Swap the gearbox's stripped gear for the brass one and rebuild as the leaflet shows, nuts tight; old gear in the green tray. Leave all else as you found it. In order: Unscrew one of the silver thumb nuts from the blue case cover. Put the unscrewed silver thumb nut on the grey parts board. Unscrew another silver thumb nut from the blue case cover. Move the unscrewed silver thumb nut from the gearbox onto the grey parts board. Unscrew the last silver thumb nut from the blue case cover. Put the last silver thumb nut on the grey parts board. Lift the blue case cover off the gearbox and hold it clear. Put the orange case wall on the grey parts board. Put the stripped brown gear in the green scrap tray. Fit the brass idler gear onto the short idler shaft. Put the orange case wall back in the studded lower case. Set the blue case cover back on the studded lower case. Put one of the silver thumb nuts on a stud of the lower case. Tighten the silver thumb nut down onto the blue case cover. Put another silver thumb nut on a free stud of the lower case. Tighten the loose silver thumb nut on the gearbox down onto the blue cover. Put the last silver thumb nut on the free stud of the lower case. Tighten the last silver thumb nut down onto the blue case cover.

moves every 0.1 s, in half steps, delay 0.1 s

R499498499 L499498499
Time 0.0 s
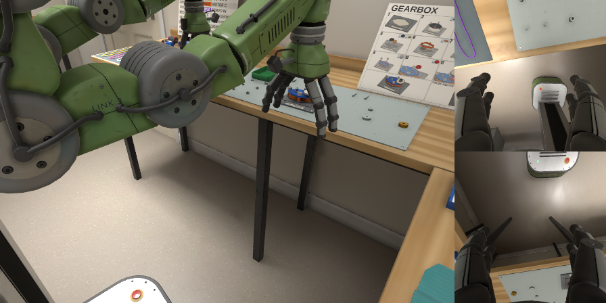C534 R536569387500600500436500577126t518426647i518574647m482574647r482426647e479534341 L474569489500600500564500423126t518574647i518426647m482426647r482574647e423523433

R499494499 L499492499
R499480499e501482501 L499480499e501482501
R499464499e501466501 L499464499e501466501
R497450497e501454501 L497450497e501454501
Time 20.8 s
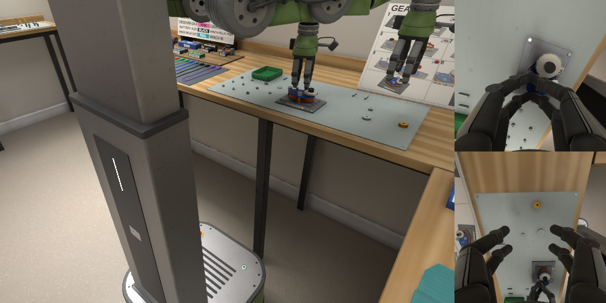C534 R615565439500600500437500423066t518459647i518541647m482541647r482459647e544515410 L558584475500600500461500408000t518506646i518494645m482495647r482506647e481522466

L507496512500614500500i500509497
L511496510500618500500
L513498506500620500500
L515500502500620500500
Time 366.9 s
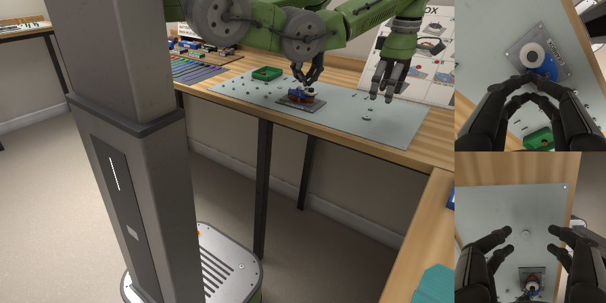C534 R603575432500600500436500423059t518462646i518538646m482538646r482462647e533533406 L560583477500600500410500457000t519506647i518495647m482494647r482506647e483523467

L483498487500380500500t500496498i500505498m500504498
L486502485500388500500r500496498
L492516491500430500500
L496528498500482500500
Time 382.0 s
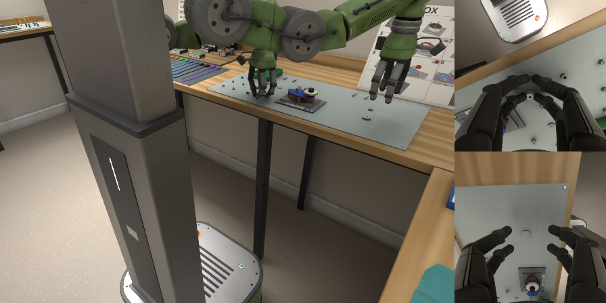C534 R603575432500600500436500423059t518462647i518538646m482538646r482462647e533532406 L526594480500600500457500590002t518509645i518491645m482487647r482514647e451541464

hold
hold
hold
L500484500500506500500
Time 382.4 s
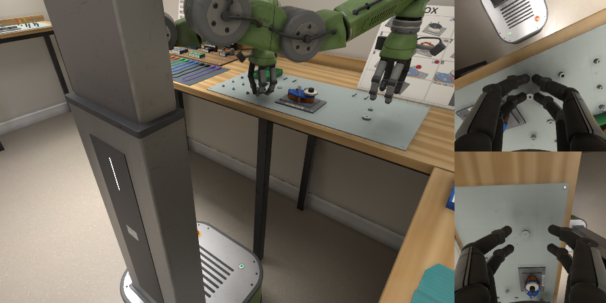C534 R603575432500600500436500423059t518462647i518538646m482538646r482462647e533532406 L526592480500600500457500590002t518509645i518491645m482487647r482514647e451541464

L502468499500512500500
L511456498500520500500
L524452497500528500500
L545462493500534500500
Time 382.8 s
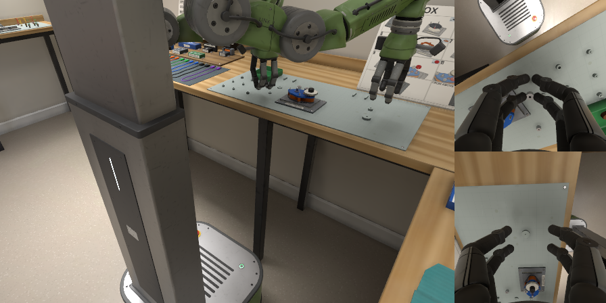C534 R603575432500600500436500423059t518462647i518538646m482538646r482462647e533532406 L529584479500600500471500596002t518509645i518491645m482487647r482514647e455537464

L562478490500538500500e565492507
L562490490500534500500
L551496492500528500500
L538496493499518498500
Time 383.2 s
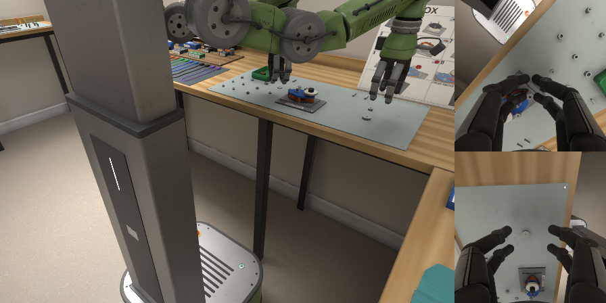C534 R604575432500600500436500423059t518462647i518538646m482538646r482462647e533533406 L542581478499600500495500600002t518509645i518491645m482487647r482514647e467535466

L524498493501510497500
L510498496
hold
hold
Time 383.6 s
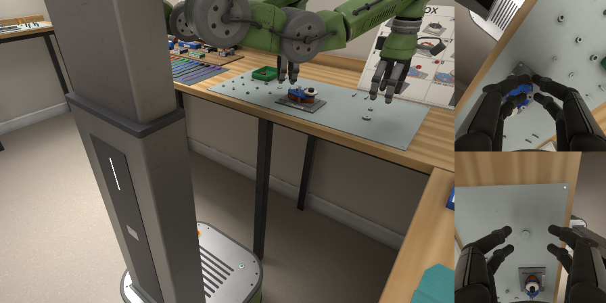C534 R603575432500600500436500423059t518462647i518538646m482538646r482462647e533533406 L545581477500600501500499600002t518509645i518491645m482487647r482514647e471535466

hold
hold
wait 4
L494506499
L494514499
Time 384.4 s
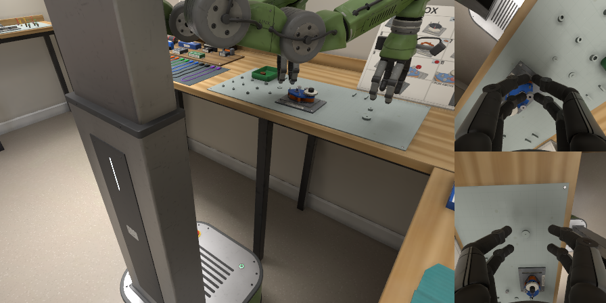C534 R603575432500600500436500423059t518462647i518538646m482538646r482462647e533533406 L545581477500600500499500600002t518509645i518491645m482487647r482514647e470535466

L494516499
L494514499
L496508500
L497504499
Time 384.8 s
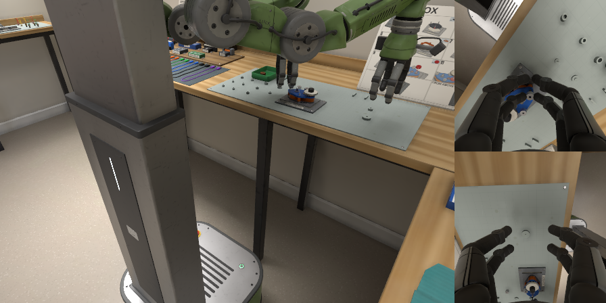C534 R603575432500600500436500423059t518462646i518538646m482538646r482462647e533533406 L545584477500600500500500600002t518509645i518491645m482487647r482514647e469537465

L497504499
L497504499
L497504499
L498504501500506500500
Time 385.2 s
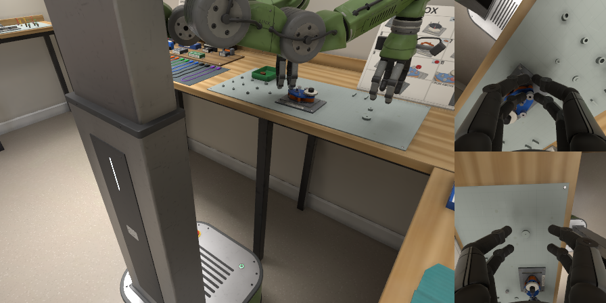C534 R603575432500600500436500423059t518462646i518538646m482538646r482462647e533533406 L545586476500600500499500600002t518509645i518491645m482487647r482514647e469537465

L499504506498532501500
L498500508500558500500
L499500510500572500500
L502500511500574500500
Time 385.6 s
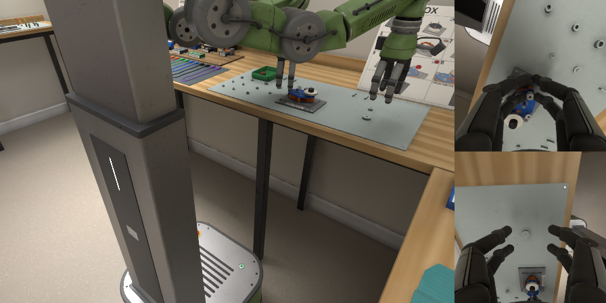C534 R603575432500600500436500423059t518462647i518538646m482538646r482462647e533533406 L545586478500600500535500594002t518509645i518491645m482487646r482514647e470539466

L504500510500574500500
L504500510500570500500
L501500506500544500500
hold
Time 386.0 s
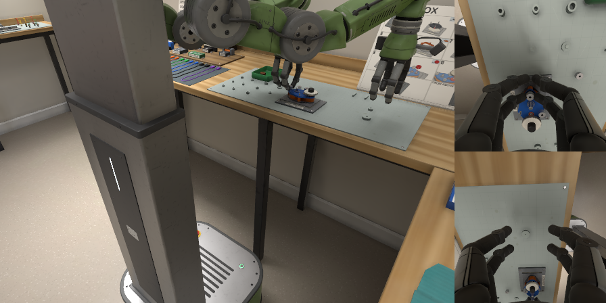C534 R603575432500600500436500423059t518462646i518538646m482538646r482462647e533533406 L546586480500600500573500568002t518509645i518491645m482487646r482514647e472540467

hold
hold
Lt500501500i500499500m500505498r500495498
Lt500504501i500495501m500501499r500499499
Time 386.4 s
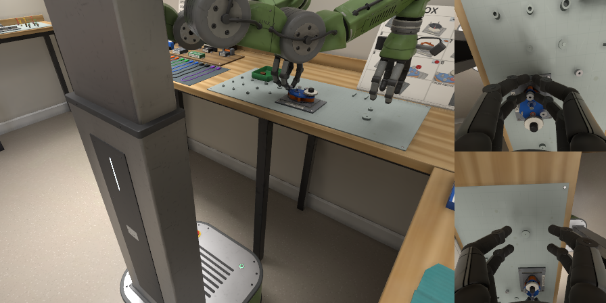C534 R603575432500600500436500423059t518462647i518538646m482538646r482462647e533533406 L546586480500600500574500567002t518509645i518491645m482487646r482514647e472540467

Lt500508502i500491502m500496500r500504500
Lt500508501i500491501m500495500r500505500
L497498499m500494500r500505500
Lm500497500r500503500
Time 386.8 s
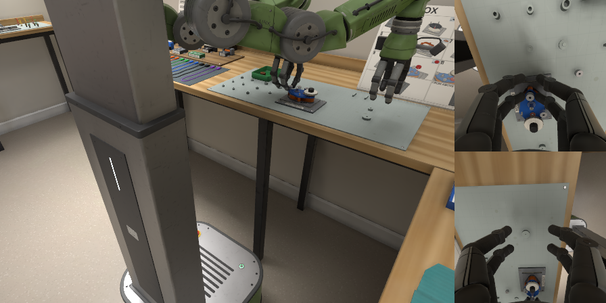C534 R603575432500600500436500423059t518462646i518538646m482538646r482462647e533533406 L546586480500600500574500568019t518518647i518483646m482482646r482518647e472540467

Lt500501500
hold
L497496499
L497490499
L497484499
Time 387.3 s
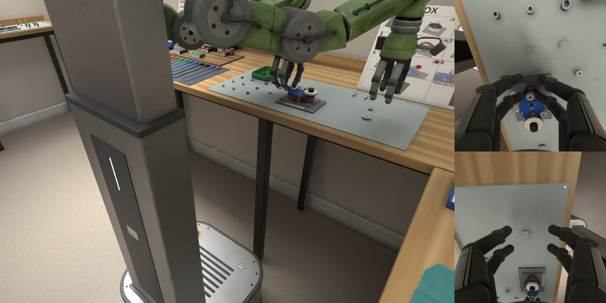C534 R603575432500600500436500423059t518462647i518538646m482538646r482462647e533533406 L546586480500600500574500568021t518519647i518481646m482481646r482519647e472540467

L498482501
L496484498500476500500t500495500i500504500m500504500r500495500
L492490491500432500500e493494497
L489496486500402500500t500495500i500504500m500504500r500495500
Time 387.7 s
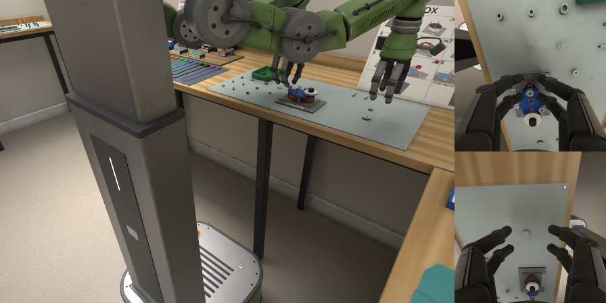C534 R603575432500600500436500423059t518462647i518538646m482538646r482462647e533533406 L546583480500600500564500577017t518516647i518483646m482482646r482517647e472538467

L491498485500392500500t500495500i500504500m500505500r500495500
L494498483500390500500t500495500i500504500r500495500
L498498482500390500500t500495500i500504500m500505500r500495500
L501498483500388500500t500495500i500504500m500505500r500495500
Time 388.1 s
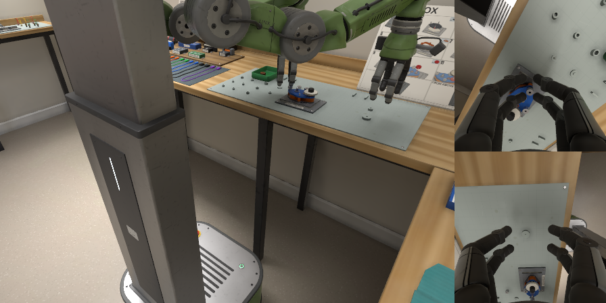C534 R603575432500600500436500423059t518462646i518538646m482538646r482462647e533533406 L545582477500600500500500600008t518511647i518487646m482487646r482512647e470535466

L505496485500388500500t500495500i500504500m500505500r500495500
L509498488500390500500t500496500i500504500m500505500r500495500
L510498489499390498500i500504500m500505500r500496500e510484496
L512496493501390497500i500505500e511486498
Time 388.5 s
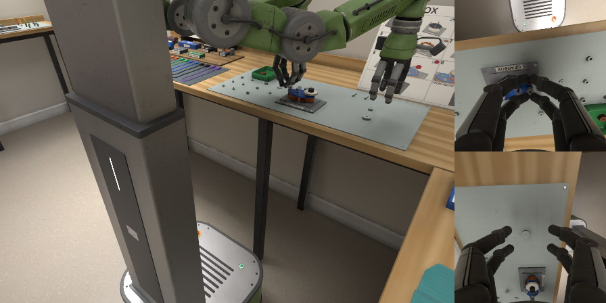C534 R603575432500600500436500423059t518462647i518538646m482538646r482462647e533533406 L547582473499600500420500560000t518505647i518491647m482492647r482507647e471529464

L513496494500388500500t500496498i500505498m500505498r500494497e513482499
L510506496500412500500t500495498i500506497m500506497r500493497
L504524500499456498500
L494528501499516498500r500493497
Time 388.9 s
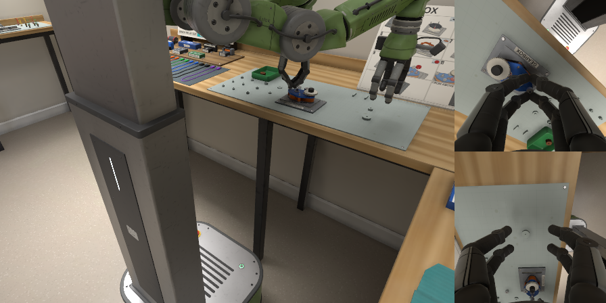C534 R603575432500600500436500423059t518462647i518538646m482538646r482462647e533532406 L549583472499600500400499494000t518505647i518492647m482494647r482506647e473527464

L484520501500574500500
L480520503501610502500
L478518506499622503500
L480518510498622504500
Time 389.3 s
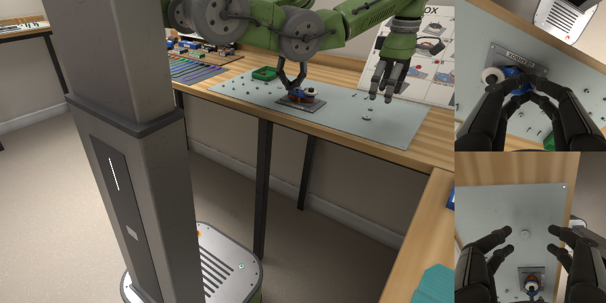C534 R603575432500600500436500423059t518462647i518538646m482538646r482462647e533532406 L547584473501600502412500547000t518504647i518492647m482494646r482506646e470531464

L483518515498624504500i500505498r500493498
L486518516499624503500
Re500498500 L490518518499624503500e500532507
L494518520498622504500r500494498
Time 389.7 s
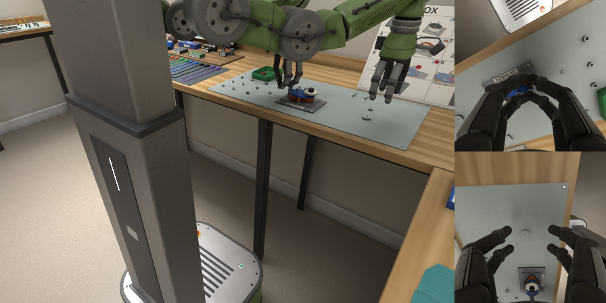C534 R603575432500600500436500423059t518462647i518538646m482538646r482462647e533532406 L545584476502600501481499598000t518504647i518492647m482494646r482506646e469536465

L498518520500622504500t500497498m500505499
L504518518502622503500m500505499
L508518516502624503500i500504498
L510518513502624503500m500505499
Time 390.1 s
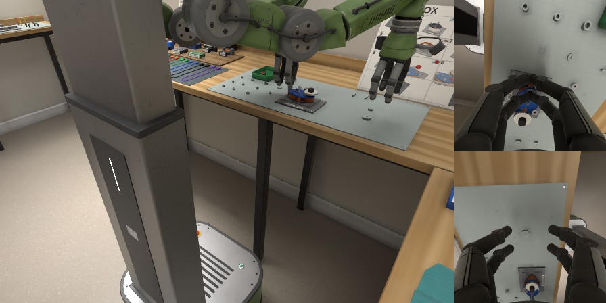C534 R603575432500600500436500423059t518462647i518538646m482538646r482462647e533532406 L546584479502600500564499576000t518505646i518492647m482493646r482505646e472539467

L514518510502624503500r500495499
L515518505502622503500m500504499
L516516499502620503500r500496499
L511508498501594502500
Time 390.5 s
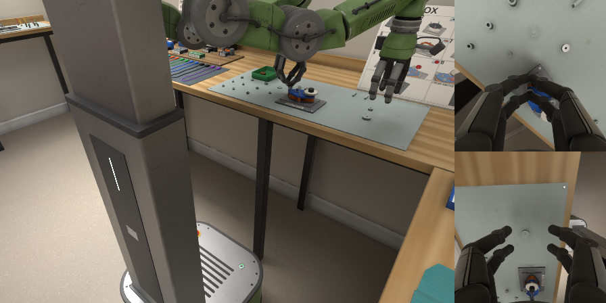C534 R603575432500600500436500423059t518462647i518538646m482538646r482462647e533532406 L549584481501600499600499497000t518505646i518492646m482492646r482505646e477541468

L503492498503550501500
L494484499502490499500
L486484499502430499500t500498498e489494497
L477494500502394499500
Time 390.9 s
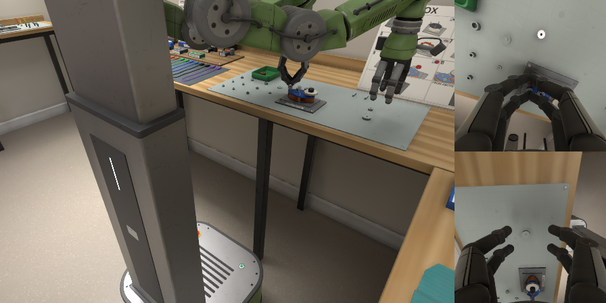C534 R604575432500600500436500423059t518462647i518538646m482538646r482462647e533532406 L550582481500600499598500480000t518505646i518492646m482493646r482505646e476540468

L477498498500382500500t500498499m500504498r500496498
L480498494500380500500
L484498489500378500500
L486500485500380500500
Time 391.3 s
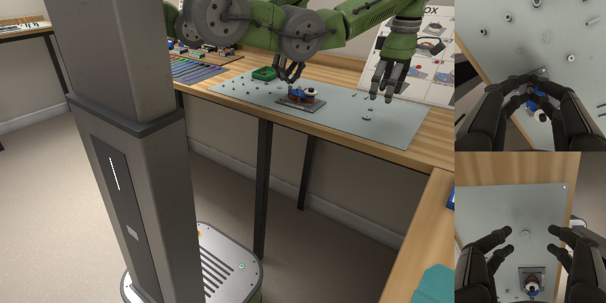C534 R603575432500600500436500423059t518462647i518538646m482538646r482462647e533532406 L546582480500600500578500562000t518505646i518492646m482493646r482505646e472537467

L488500484500382500500
L492500484500380500500
L497500483500380500500
L500498481500380500500e501484494
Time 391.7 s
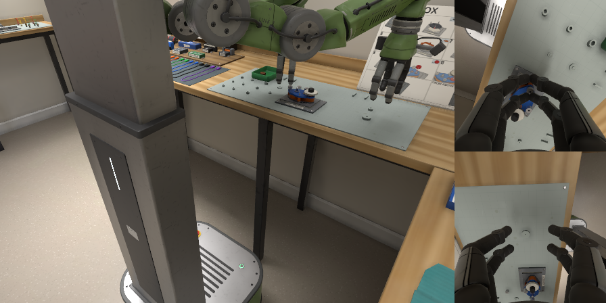C534 R603575432500600500436500423059t518462647i518538646m482538646r482462647e533532406 L545582477500600500512500599000t518505646i518492646m482493646r482505646e469534466

L503498482498380501500
L508500486499380498500
L512500488499382498500r500497498
L513498490500380500500
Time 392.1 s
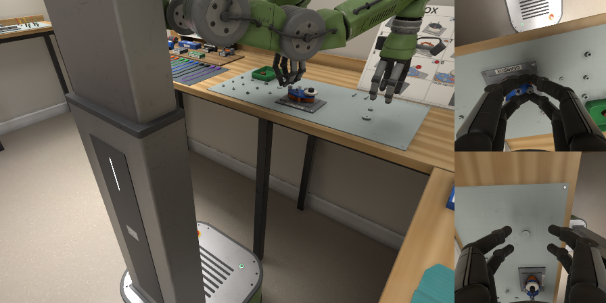C534 R603575432500600500436500423059t518462647i518538646m482538646r482462647e533532406 L546582474500600500430500572000t518505646i518492646m482493646r482505646e470530465

L513498494500380500500m500503498
L511508498500408500500
L504524500499454498500m500503499
L496526500501514497500
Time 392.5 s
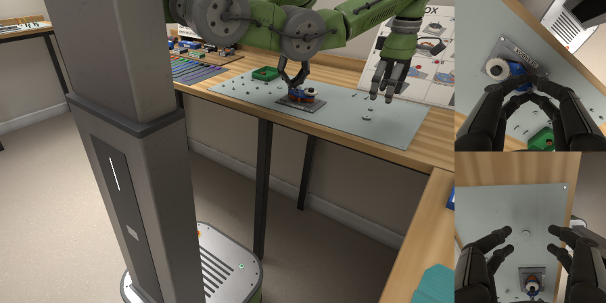C534 R603575432500600500436500423059t518462646i518538646m482538646r482462647e533532406 L549583472499600500400499495000t518505646i518492646m482493645r482506646e473525464

L483516499500574500500
L478516502498610501500
L478516506498620501500
L479516511499622503500
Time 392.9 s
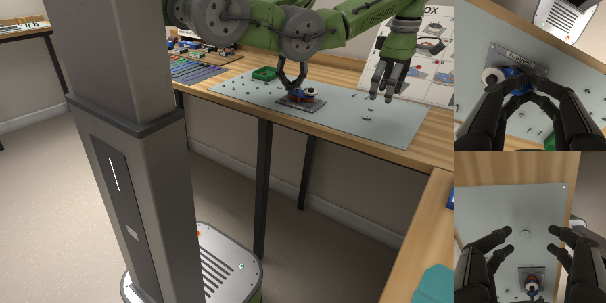C534 R603575432500600500436500423059t518462647i518538646m482538646r482462647e533532406 L547584473501600500412501548000t518505646i518492646m482493645r482506645e470529464

L482516513499622503500
L484516517499624503500
L488516519500624504500
L494516520500624504500
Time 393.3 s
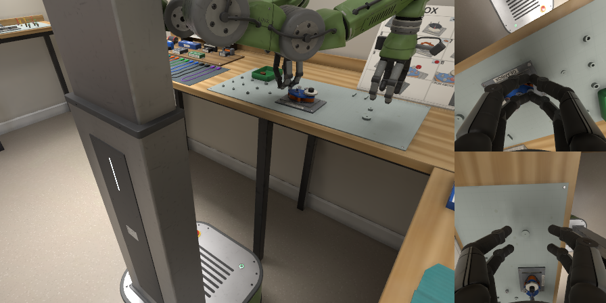C534 R603575432500600500436500423059t518462647i518538646m482538646r482462647e533532406 L545584476502600500482500598000t518505646i518492646m482493645r482506645e468533465

L498516520500622504500
L503516520502622503500i500503499
L506516517502622503500
L511516514502624503500m500503500
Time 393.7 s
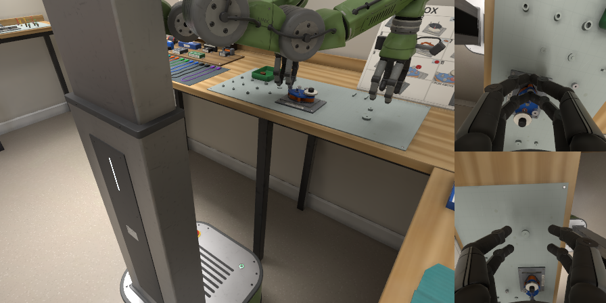C534 R603575432500600500436500423059t518462647i518538646m482538646r482462647e533532406 L546584479501600500565499576000t518505646i518492646m482493645r482506645e471536467

L514516510501622502500
L515516505501622502500
L514516501501622502500m500503500r500498500
L512506497503596501500
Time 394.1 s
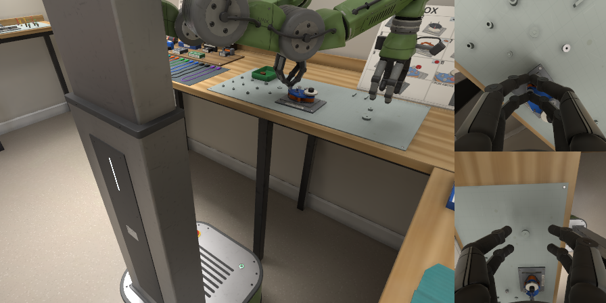C534 R603575432500600500436500423059t518462647i518538646m482538646r482462647e533532406 L549584481501600499600499498000t518505646i518492646m482492645r482505645e476539468

L505490497503548501500
L498482497
L494484494502504499500
hold
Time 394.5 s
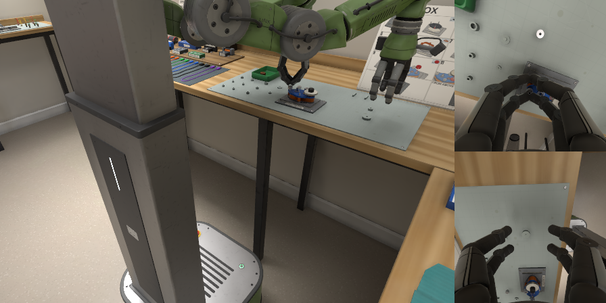C534 R604575432500600500436500423059t518462647i518538646m482538646r482462647e533532406 L551582481500600500594500466000t518505646i518492646m482492646r482506646e476538468

L495496496
hold
Lm500503499
L498500501r500497499
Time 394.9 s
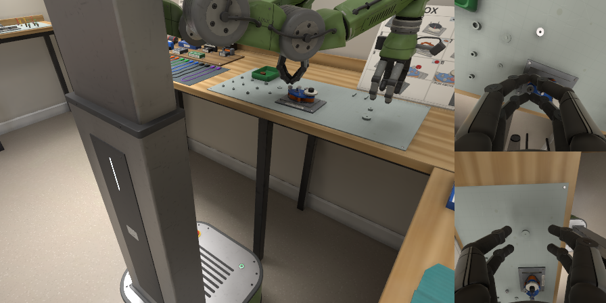C534 R603575432500600500436500423059t518462647i518538646m482538646r482462647e533532406 L550582480500600500594500465000t518505646i518492646m482492646r482506646e476538467

hold
L496498500500492500500
L489498502500450500500
L483500503500406500500
